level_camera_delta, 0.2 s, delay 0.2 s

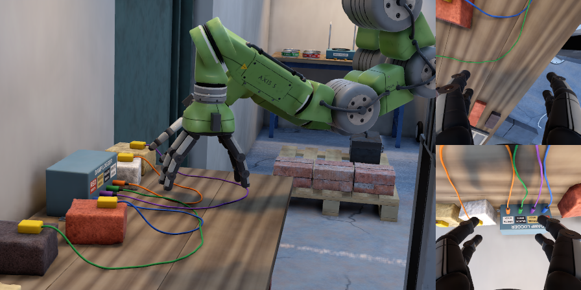R -109 374 1556, -71 70 11, -16 -1 -99, 100, tips 19 -58 147, 18 58 147, -18 58 147, -18 -58 147. L -10 350 1204, -2 100 1, 95 2 32, 126, tips 18 74 147, 18 -74 147, -18 -74 147, -18 74 147. Base. Camera 516, 1 23 97, 100 -4 0

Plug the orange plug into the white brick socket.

R520487497500500498501t500501500i500500500m500500500r500499500 L499500500500500500500
